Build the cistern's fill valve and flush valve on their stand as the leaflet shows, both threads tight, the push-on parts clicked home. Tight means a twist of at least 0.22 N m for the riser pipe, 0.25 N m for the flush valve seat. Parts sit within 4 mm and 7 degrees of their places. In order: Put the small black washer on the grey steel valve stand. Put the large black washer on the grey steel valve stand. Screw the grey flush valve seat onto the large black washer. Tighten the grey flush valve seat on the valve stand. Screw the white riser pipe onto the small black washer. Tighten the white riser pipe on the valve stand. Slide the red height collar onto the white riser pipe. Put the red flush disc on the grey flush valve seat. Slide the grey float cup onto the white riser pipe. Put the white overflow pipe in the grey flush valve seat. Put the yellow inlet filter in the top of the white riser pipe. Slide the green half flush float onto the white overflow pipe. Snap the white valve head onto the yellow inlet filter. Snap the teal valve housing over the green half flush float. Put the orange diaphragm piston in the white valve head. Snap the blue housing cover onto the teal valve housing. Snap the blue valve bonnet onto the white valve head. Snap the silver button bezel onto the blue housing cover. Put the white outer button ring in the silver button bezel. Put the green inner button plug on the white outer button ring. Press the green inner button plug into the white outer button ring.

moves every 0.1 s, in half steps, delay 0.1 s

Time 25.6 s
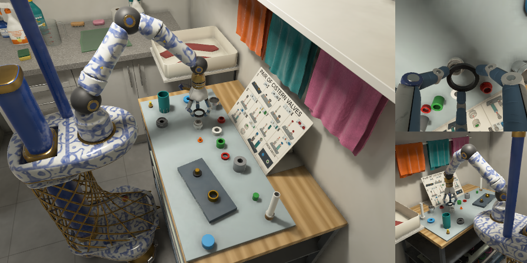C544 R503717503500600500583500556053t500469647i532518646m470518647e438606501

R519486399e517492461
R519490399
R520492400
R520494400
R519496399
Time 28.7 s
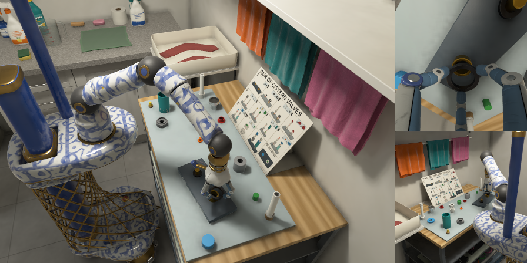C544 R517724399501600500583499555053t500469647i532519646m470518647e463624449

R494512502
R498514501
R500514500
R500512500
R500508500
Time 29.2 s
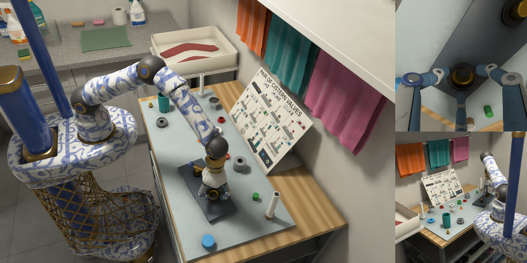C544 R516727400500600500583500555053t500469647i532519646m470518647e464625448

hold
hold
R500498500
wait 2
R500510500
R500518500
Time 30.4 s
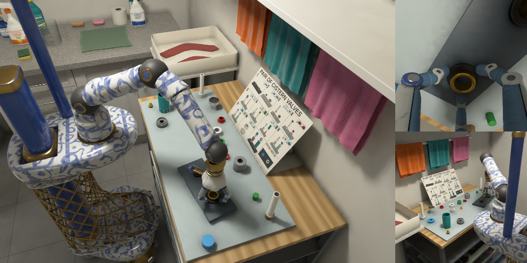C544 R516732400500600500583500555054t500468647i533518646m469518647e465627447

Rt500498500i502501500m498501500
Rt500498500i502501500m498501500
Rt500493500i505503500m495503500
R500500500t500493500i504502500m497502500
Ri501501500
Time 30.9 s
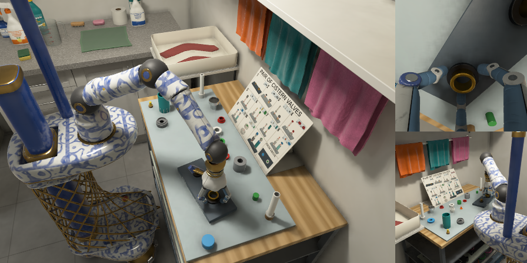C544 R515732400500600500583500555064t500463647i536521646m465520647e465627447

Ri499499500
Ri498499500
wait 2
R500478500t500497499i502501500m498501499
R500458500
R498458505500498500500t500498500m498501500
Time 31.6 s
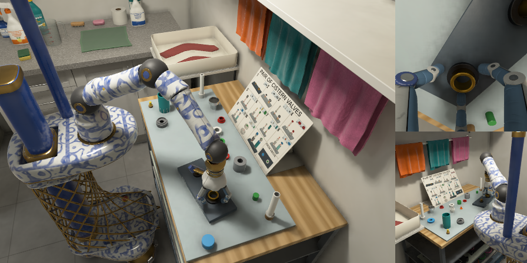C544 R516729400500600500583500555068t500458647i537521646m464521647e464625448

R496466512500496500500
R492466535500490500500e486470531
R487460561500484500500
R479458581501478502500
R474460589501472502500
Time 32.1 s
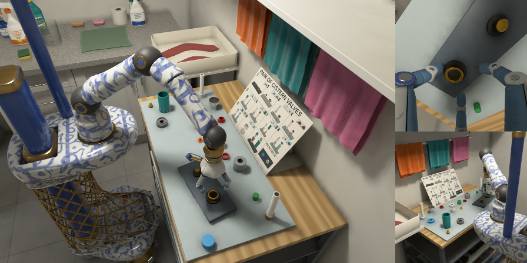C544 R513718410501600500577500563071t500456647i538521646m462522647e458614457

R469464593501468502500
R465468594501464502500
R463474595501460502500
R463480595501460502500
R459484595501458502500
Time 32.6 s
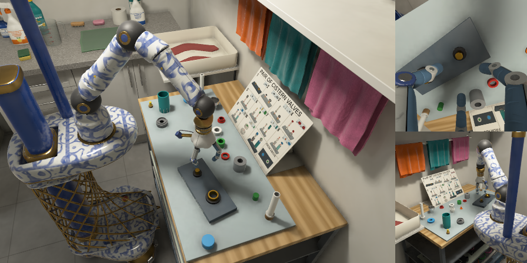C544 R504710436500600500552500585071t500457647i538521646m462522647e443600468

R454490594501456502500e449466530
R454494592501456502500e450472527
R452500593501456502500e452476520
R448506590503456501500e457480516
R447510586503456501500
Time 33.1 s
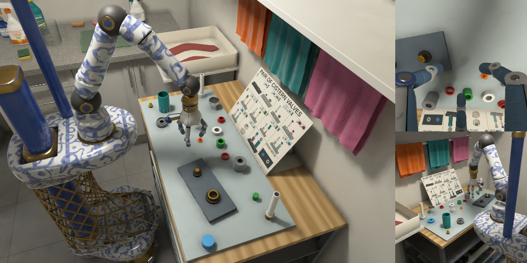C544 R491708461500600499513501599071t500457647i538521646m462522647e429592475

R445516587501458502500
R443520586501460502500
R441526582501462502500
R440530578501464502500
R442532578502468499500
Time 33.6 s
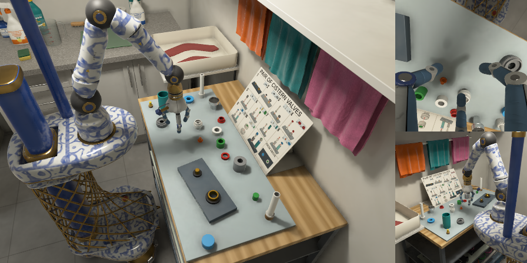C544 R475714485500600499474501596071t500457647i538521646m462522647e422590479

R442534578502472499500
R443534575501476502500
R448532571501482502500
R461524555503490501500
R474514540
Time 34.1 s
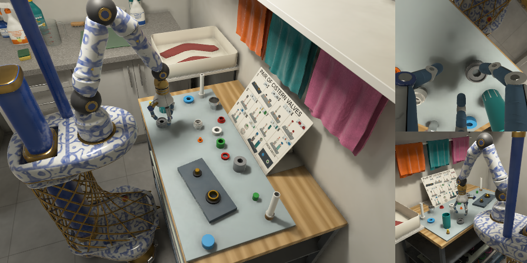C544 R460723505500600499453501588071t500457647i538521646m462522647e421592488

R483508523
R490504514
R497502508
R499500503
hold
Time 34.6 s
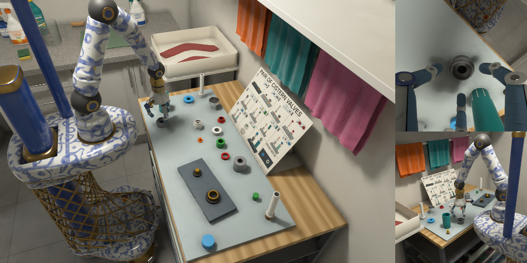C544 R456725510500600500452500588071t500457647i538521646m462522647e421592490

hold
R500514500
R501528502
R501534502
R500536500
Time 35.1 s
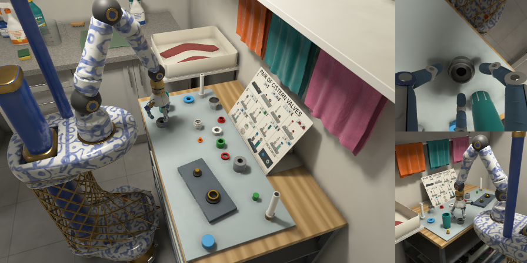C544 R456730511499600500452500588071t500457647i538521646m462522647e425595493

R499532498
R500526500
R500518500
R500510500
R497506499
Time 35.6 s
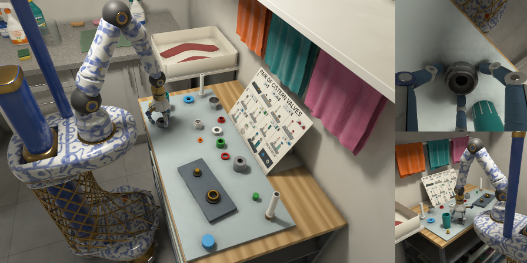C544 R456737511500600500452500588071t500457647i538521646m462522647e431599496

hold
hold
Rt500503500i498499500m502498500
Rt500505500i496498500m504497500
Rt500505500i496498500m504497500
Rt500505500i496498500m505497500
